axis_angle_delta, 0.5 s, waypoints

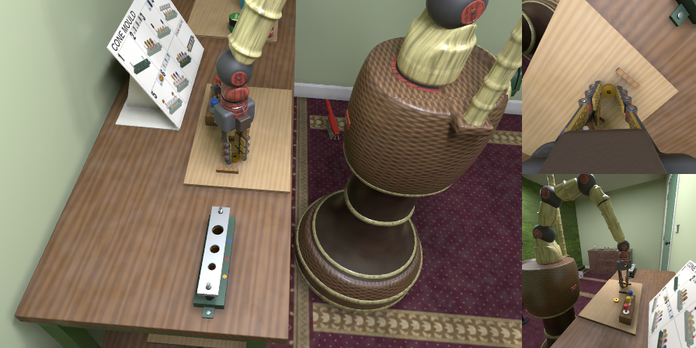R 529 152 36, 1 0 -100, 78 63 0, 28. Base. Camera 487 881 835, -3 -64 -77, -100 -1 5

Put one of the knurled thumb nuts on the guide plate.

position: 0.0 3.0 5.0; rotation: 0.03 -0.01 1.00 5.8; gripper: 1.9
base: 0.0 0.0 0.0
